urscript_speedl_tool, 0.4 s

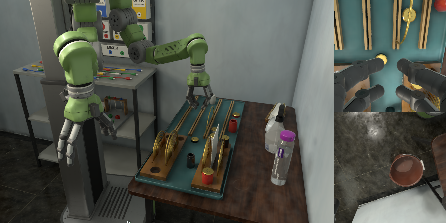R -210 424 644, 0 100 1, 61 0 79, 126, tips 18 -74 147, 18 74 147, -18 74 147, -18 -74 147. L 137 527 1113, 9 99 -4, 94 -10 -33, 14, tips 18 15 147, 18 -15 147, -18 -15 147, -18 15 147. Base. Camera 698, 0 45 89, 100 1 0

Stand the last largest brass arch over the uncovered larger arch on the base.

speedl(in_tool([0.000, 0.000, 0.000, 0.00, 0.00, 0.00]), a=5) # right
rq_move(0) # right
set_thumb([0.000, 0.000, 0.000]) # right
set_index([0.000, 0.000, 0.000]) # right
set_middle([0.000, 0.000, 0.000]) # right
set_ring([0.000, 0.000, 0.000]) # right
speedl(in_tool([0.190, 0.054, 0.054, -0.10, -0.01, 0.00]), a=5) # left
rq_move(227) # left
set_thumb([0.000, 0.000, 0.000]) # left
set_index([0.000, 0.000, 0.000]) # left
set_middle([0.000, 0.000, 0.000]) # left
set_ring([0.000, 0.000, 0.000]) # left
set_base([0.000, 0.000, 0.000])
